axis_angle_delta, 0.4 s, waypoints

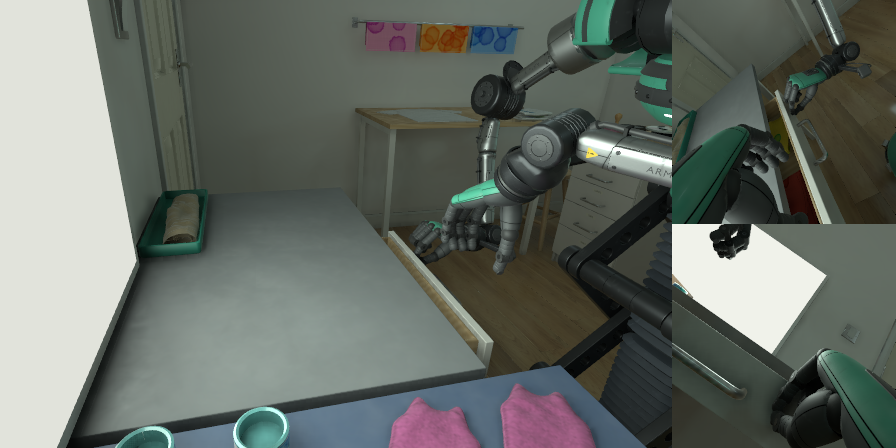R 375 -284 670, 83 16 -54, 53 11 84, 0, tips 15 37 123, 19 48 123, 6 44 68, -10 41 60, -21 40 55. L 381 -38 812, 0 0 -100, -7 100 0, 60, tips 15 -10 124, 21 -84 125, 4 -84 125, -12 -85 122, -28 -87 109. Base. Camera 731 447 1089, -22 -89 -39, -97 23 2

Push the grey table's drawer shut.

right position: 2.0 -0.1 -0.1; rotation: -0.30 -0.61 -0.73 0.3; gripper: 0.1; thumb: 0.0 0.3 -0.1; index: -0.1 0.7 0.3; middle: 0.0 0.0 0.0; ring: 0.0 0.0 0.0; little: 0.1 -0.1 0.0
left position: 0.1 0.0 -0.1; rotation: 0.20 0.98 0.00 0.1; gripper: 6.0; thumb: 0.0 0.1 0.0; index: 0.0 0.0 0.0; middle: 0.0 0.0 0.0; ring: 0.0 0.0 0.0
base: 0.0 0.0 0.0
